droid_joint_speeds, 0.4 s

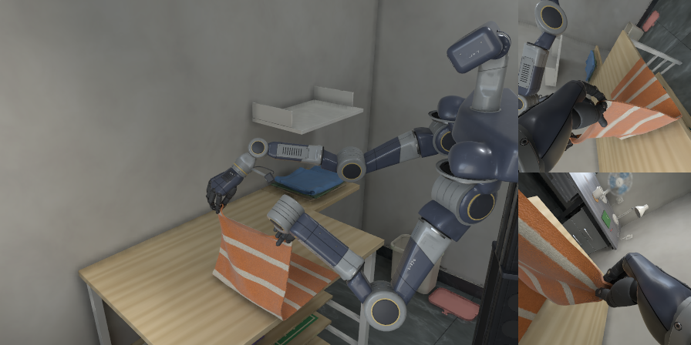R joints -8 74 -9 23 36 -55 -65, 766 -8 1071, 37 -4 -93, 44 89 13, 0, tips 17 39 125, 22 51 126, 5 48 126, -12 47 122, -28 49 109. L joints 34 40 -32 92 70 -99 -93, 509 139 1069, 46 -20 -87, 32 95 -5, 0, tips 19 -68 115, 20 -78 125, 5 -37 119, -13 -58 121, -28 -60 110. Torso joints 686. Base. Camera 241 1145 1735, 29 -87 -39, -95 -30 -3

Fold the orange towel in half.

[0.14, -0.39, 0.07, 0.43, 0.10, -0.01, -0.14, 0.99, 0.000, 0.000, 0.000, 0.000, 0.000, 0.000, 0.000, 0.000, 0.000, 0.000, 0.000, 0.000, 0.000, 0.000, 0.000, -0.01, -0.22, -0.21, 0.15, -0.25, 0.18, 0.00, 1.00, 0.000, 0.000, 0.000, 0.000, 0.000, 0.000, 0.000, 0.000, 0.000, 0.000, 0.000, 0.000, 0.000, 0.000, 0.000, 0.003, 0.000, 0.000, 0.000]
